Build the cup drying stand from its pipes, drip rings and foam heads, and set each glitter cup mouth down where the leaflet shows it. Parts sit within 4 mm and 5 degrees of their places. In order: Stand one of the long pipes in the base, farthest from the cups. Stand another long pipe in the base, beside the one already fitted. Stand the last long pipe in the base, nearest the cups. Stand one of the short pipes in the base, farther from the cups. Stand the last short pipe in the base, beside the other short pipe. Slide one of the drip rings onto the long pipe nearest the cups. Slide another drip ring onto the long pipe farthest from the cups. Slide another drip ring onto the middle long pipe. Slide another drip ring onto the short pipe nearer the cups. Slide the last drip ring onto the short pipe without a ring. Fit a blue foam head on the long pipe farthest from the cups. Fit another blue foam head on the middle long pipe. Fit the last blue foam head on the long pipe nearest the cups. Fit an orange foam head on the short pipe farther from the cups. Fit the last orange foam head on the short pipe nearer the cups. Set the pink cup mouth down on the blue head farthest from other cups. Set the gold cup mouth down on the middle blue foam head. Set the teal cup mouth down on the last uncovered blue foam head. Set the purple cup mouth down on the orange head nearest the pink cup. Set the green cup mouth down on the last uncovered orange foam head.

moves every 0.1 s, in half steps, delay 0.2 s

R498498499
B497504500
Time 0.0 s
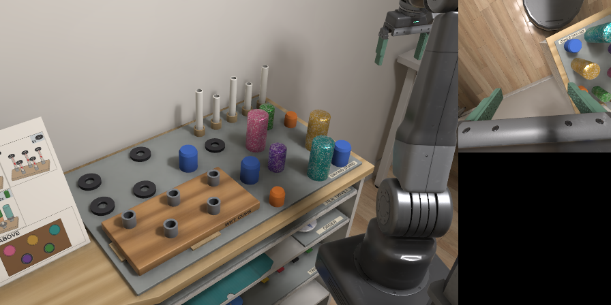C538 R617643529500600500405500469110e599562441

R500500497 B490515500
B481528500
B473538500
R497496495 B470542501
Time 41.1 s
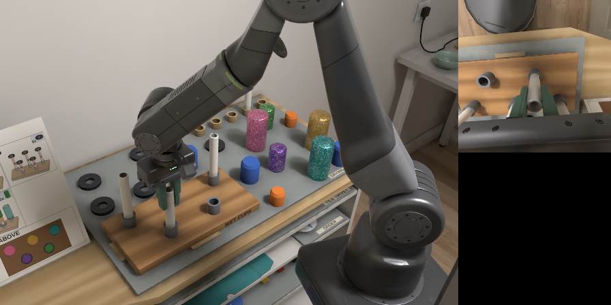C538 R474683431500600500422500438020e525552405

R503512500
hold
hold
R502500501500500500521
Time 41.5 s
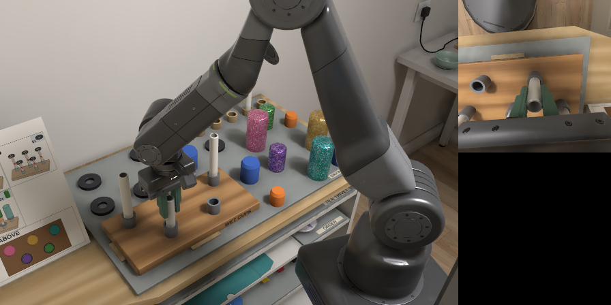C538 R475687431500600500422500438020e522553406

hold
hold
hold
R503496500
R503478500
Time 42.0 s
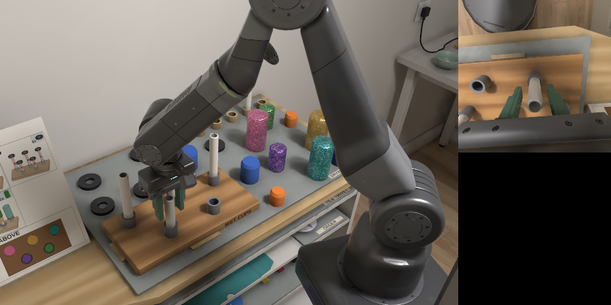C538 R475687431500600500422500438041e522553406

R503456500
R503432505
R507420516
R517426540
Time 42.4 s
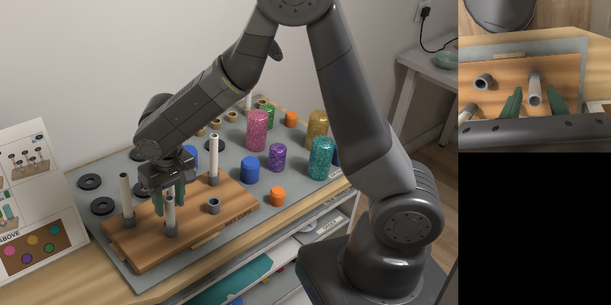C538 R475681431500600500422500438041e529549405

R526440563
R530452582
R533460592
R536472597
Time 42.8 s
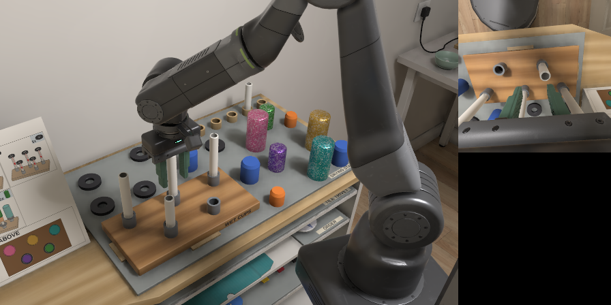C538 R478666441500600500422500438041e539545409

R539484600
R541492601
R539498603
R539504603
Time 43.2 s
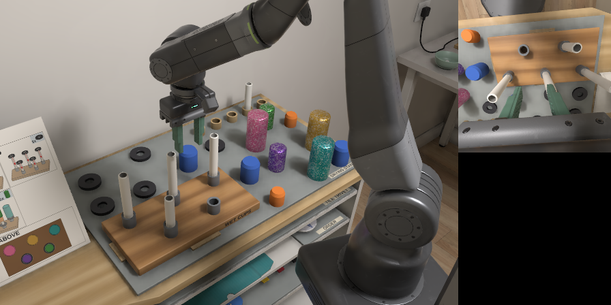C538 R486661462500600499422500438041e542545417

R539508603
R538512602
R539516600
R539518600
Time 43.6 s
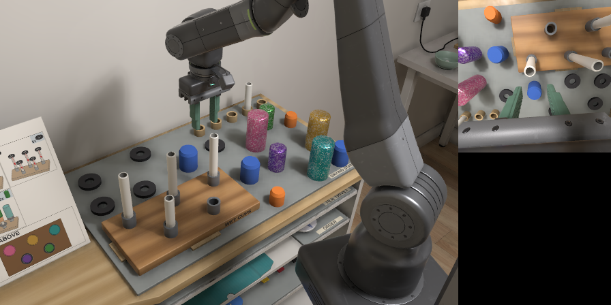C538 R494662484500600499422500438041e541549429

R539516600
R539516600
R539516600
R538518599
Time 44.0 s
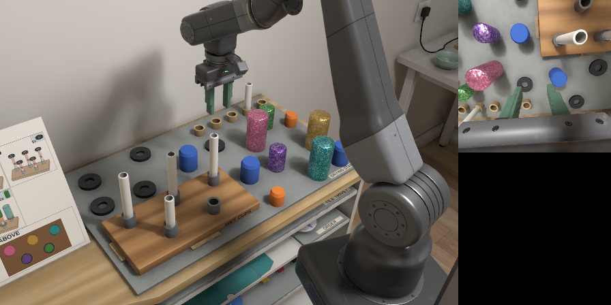C538 R502666506500600499422500438041e540555443

R538518599
R538516599
R539516600
R539518600
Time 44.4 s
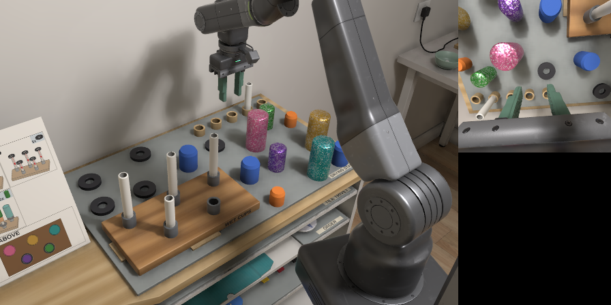C538 R510670528500600499422500438041e540564457

R538518599
R536516595
R534514588
R528512573
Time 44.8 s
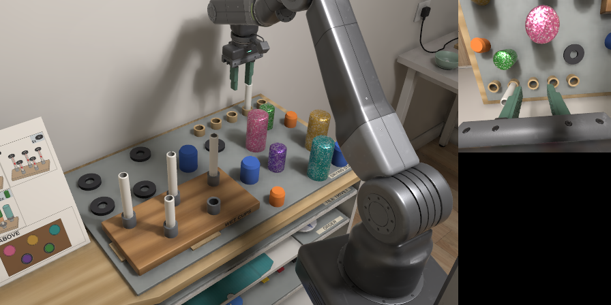C538 R518674550500600499422500438041e542577471

R521508553
R512504526
hold
R501498498
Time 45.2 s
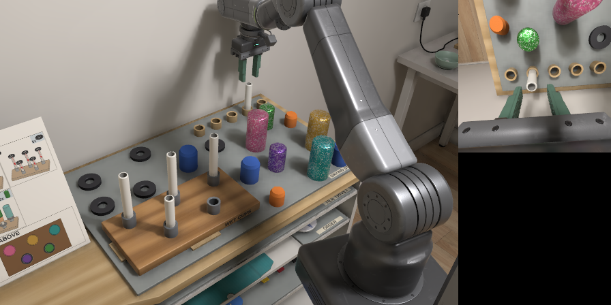C538 R523677564500600500422500438041e543586479

hold
R500502497
R498516496
R498534496
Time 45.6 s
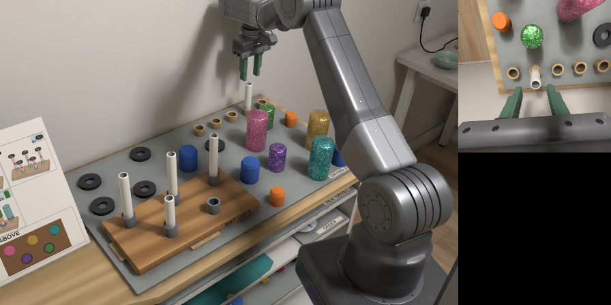C538 R523677564500600500422500438041e543586479

R500554497
R500562497
R500554497
R501536498
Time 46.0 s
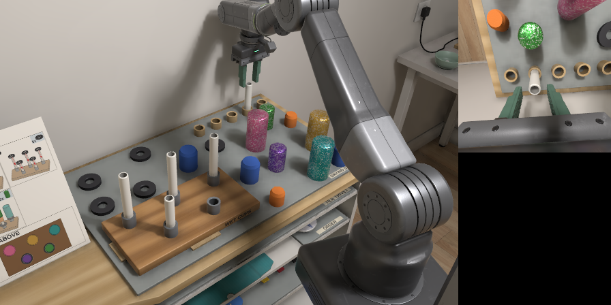C538 R523686564500600500422500438041e542591482

R501518498
hold
hold
R501498498500500500460
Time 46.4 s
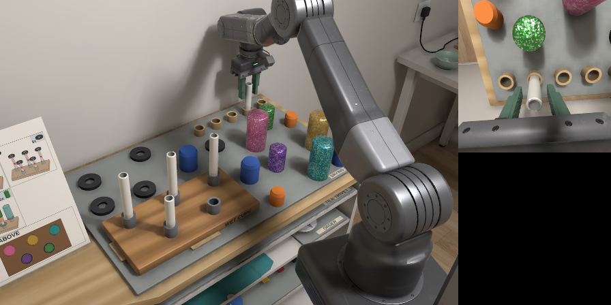C538 R523693564500600500422500438041e541593483

hold
hold
hold
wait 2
R501494498
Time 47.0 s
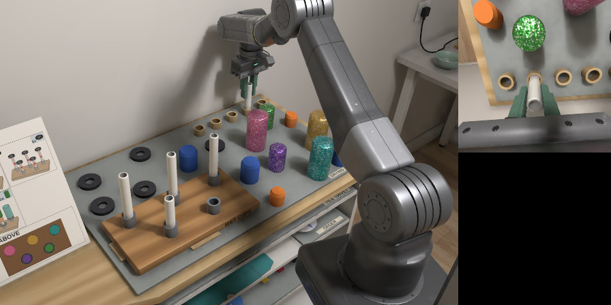C538 R523693564500600500422500438020e541593483

R501476498
R501454496
R498430483
R494420466
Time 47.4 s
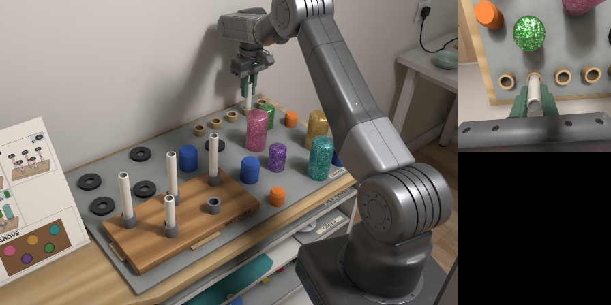C538 R523690564500600500422500438020e542591482

R487422440
R484432416
R481436407
R481438404
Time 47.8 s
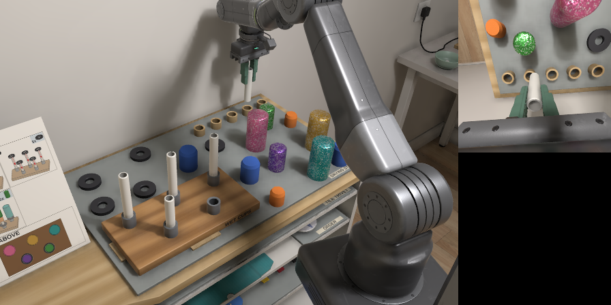C538 R521675555500600500422500438020e543575471

R479442402
R479448400
R479456397
R479462394
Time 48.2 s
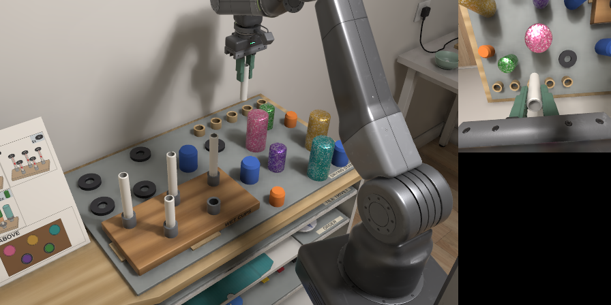C538 R516662534500600500422500438020e545560454

R478466391
R478468391
R480468393
R480468393
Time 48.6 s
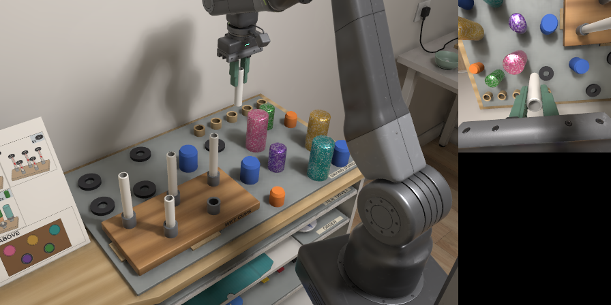C538 R511654512500600500422500438020e548549437

R478468391
R477470393
R479476394
R480488395
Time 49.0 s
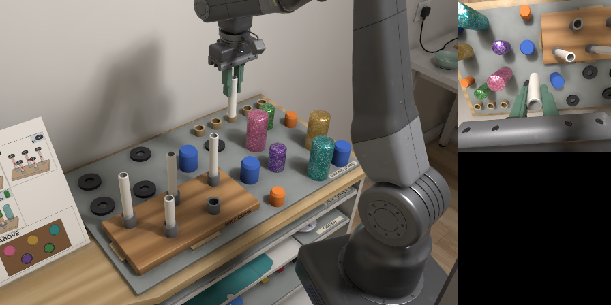C538 R506648489500600500422501438020e553542421

R481512404
R484538416
R485566430
R487586437
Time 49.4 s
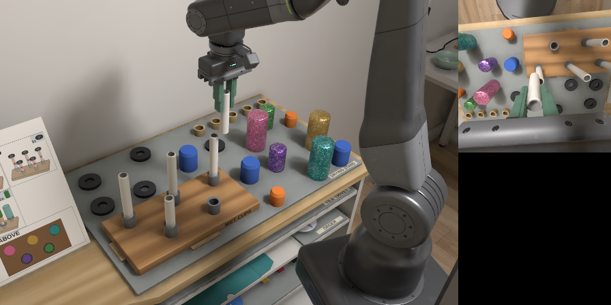C538 R502648467500600500422501438020e556539411

R489592444
R491584448
R493566458
R496546471
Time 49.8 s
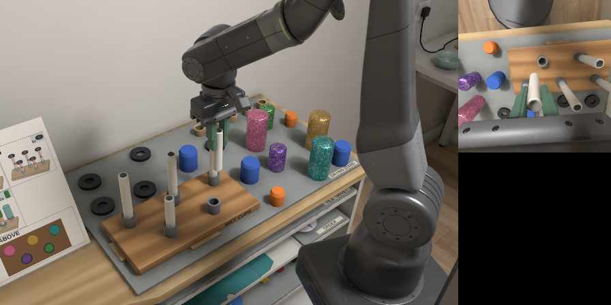C538 R499666454501600500422501438020e547542412

R499524486
hold
hold
R503498500
